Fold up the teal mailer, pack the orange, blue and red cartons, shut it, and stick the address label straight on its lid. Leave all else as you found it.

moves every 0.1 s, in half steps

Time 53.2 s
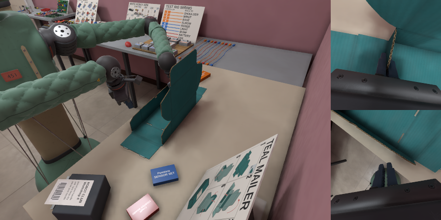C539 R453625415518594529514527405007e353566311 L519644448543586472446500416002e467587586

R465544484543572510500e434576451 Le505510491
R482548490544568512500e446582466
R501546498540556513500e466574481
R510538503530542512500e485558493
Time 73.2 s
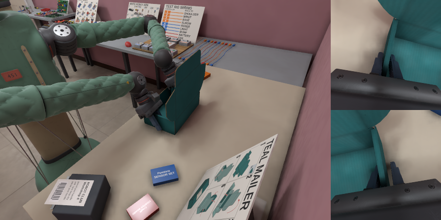C539 R487642399543585470448496415024e375560332 L517640450547584474449502414016e467585587

R499492502496500499500 L501530503
R492482506 L501530503
R484468510e501480504 L500526500
R477454513 L500530500
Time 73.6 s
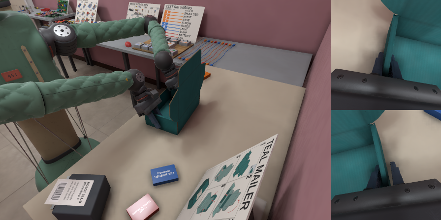C539 R485639400543585469448495415024e375557332 L517642450547585475450502413014e467585587

R473448519 L500534500
R472448520 L500536500
R474448517e495472503 L502538501504498495508
R476452515e495474503
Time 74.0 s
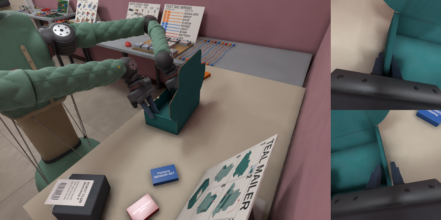C539 R479627404543585469448495415024e373550331 L517643450545586476450502413014e467585586

R482464511e497482503 L503536499
R489480507
hold
hold
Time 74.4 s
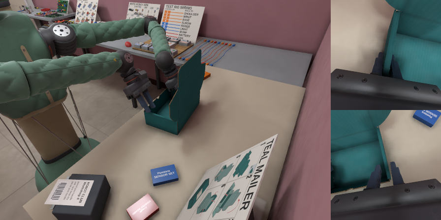C539 R477623406543585469448495415024e372547332 L517643450544587477450502414014e467586586

hold
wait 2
L505522497
L505512497498498487490
L505508497
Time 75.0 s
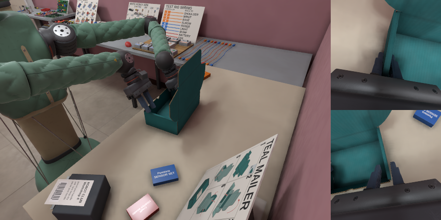C539 R477623406543585469448495415024e372547332 L517643450544587477450502414014e467586586

L505506497
L504508499499498489500
hold
L504512499
L504516499
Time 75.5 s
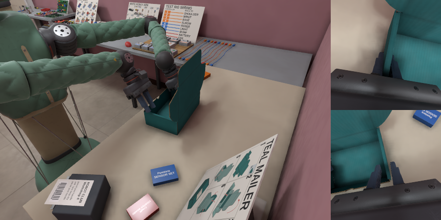C539 R477622406543585469448495415024e371546331 L517643450544587476450502413013e467586586

L504522499
L504526499
L504530499
L504534499
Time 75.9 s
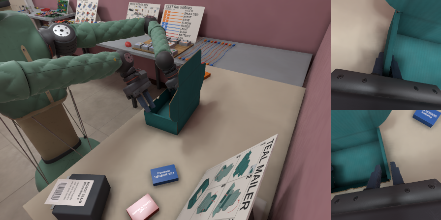C539 R477622406543585469448495415024e371546331 L517643450544587476450502413013e467586586

hold
hold
hold
L504522499500498487510
L504508499500498487506
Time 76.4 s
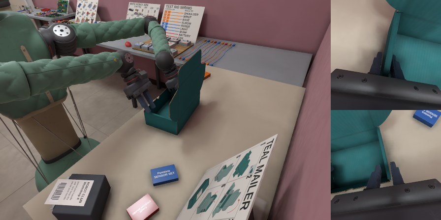C539 R477623406543585469448495415024e372547332 L517643450544587477450502413023e467586586

L504498499
L504490499
L515488494499500491500
L521490492500502494500
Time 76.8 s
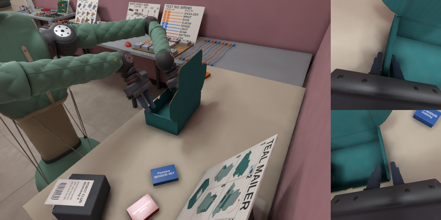C539 R477623406543585469448495415024e371546331 L519642449547585477450504413019e468586586

L515492494
L505494497499500497500
hold
L497496501501500498481
